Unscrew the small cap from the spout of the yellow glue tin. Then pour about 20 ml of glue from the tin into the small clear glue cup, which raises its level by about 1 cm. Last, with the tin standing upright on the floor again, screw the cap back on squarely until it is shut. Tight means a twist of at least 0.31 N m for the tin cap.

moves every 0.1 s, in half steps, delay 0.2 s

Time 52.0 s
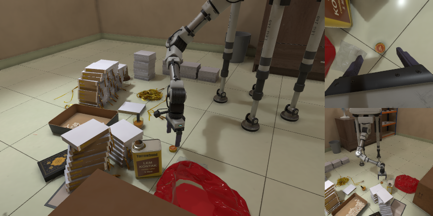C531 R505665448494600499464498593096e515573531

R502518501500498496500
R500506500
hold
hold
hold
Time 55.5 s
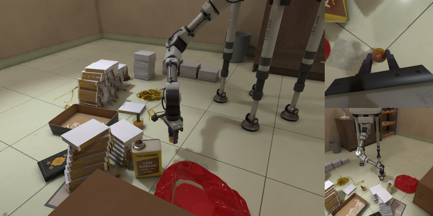C531 R506660448500600500457500590038e512570533

R448420474501490498500
R425442461501488498500
R414464450500488500500
R411476441499488502500
R420482430499488502500
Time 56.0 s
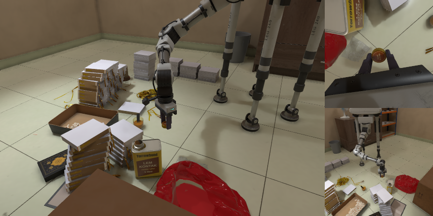C531 R493639441500600500448500586038e504559527

R431482420499488502500
R445484419499490502500
R457486426499492502500
R466488436499494502500
R471492446499494502500
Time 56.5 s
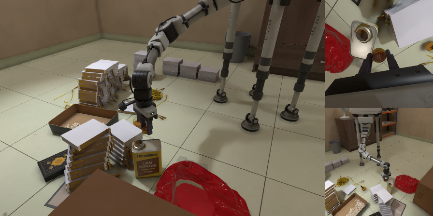C531 R475634422501600500440500580038e503552503

R483506462
R490516478500498500500
R496514491
R498506499
hold
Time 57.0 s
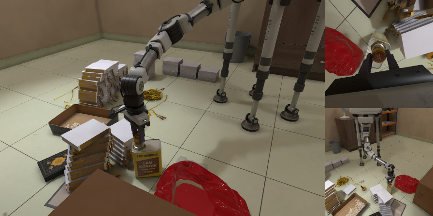C531 R470634411501600500437500578038e507550489

hold
R500500500
hold
hold
hold
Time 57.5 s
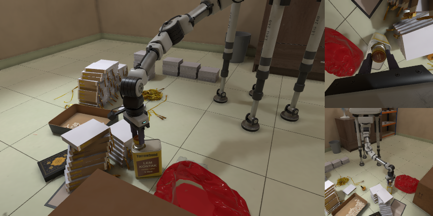C531 R470635411500600500437500578038e507550490

R498502499
R498506499
R500508500
R500512500
R500514500
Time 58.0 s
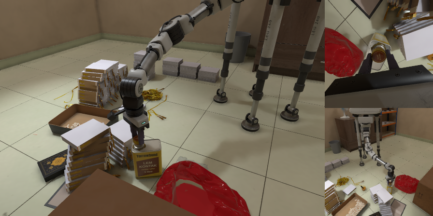C531 R470635411500600500437500578038e508550489

R500516500
R502516501
R502518501
hold
hold
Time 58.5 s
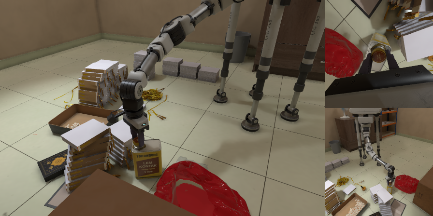C531 R470637411501600500437500578038e509551488

R502508501
R502498501
hold
R501504498
R500512500
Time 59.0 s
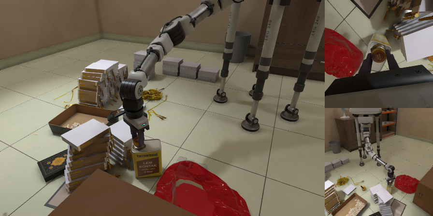C531 R470637411500600500437500578038e508551489

R500516500
R500518500
hold
hold
hold
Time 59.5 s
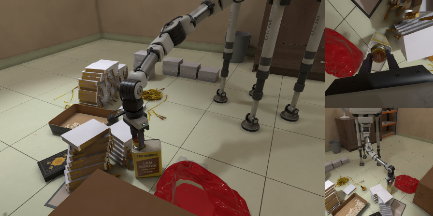C531 R470637411501600500437501578038e509551487

hold
hold
R502516501
R502506501e495496504
R502498501
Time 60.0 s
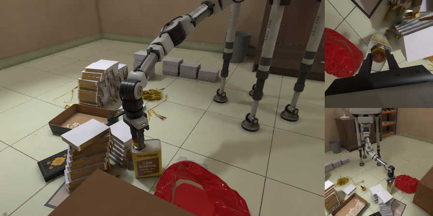C531 R470637411501600500437501578038e509551487

hold
R500504500
R500510500
R500514500
R500510500
